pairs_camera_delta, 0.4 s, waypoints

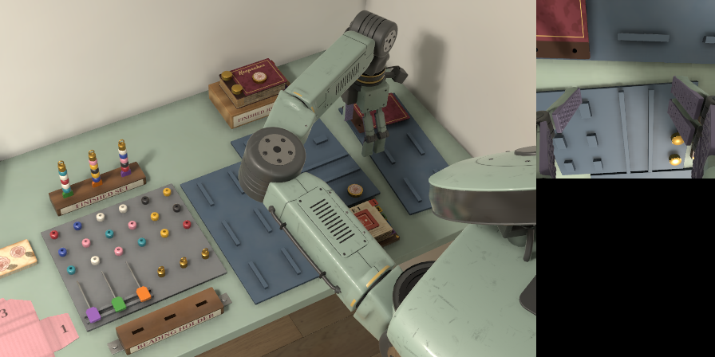R 184 -93 1785, -2 68 73, 41 67 -62, 95. Base. Camera 1328, 2 -67 -74

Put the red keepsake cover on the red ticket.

position x=+25 y=-63 z=+78 rotation rx=+0.8 ry=+0.9 rz=+1.3 | base forward=+0 left=+0 turn_left=+0.0
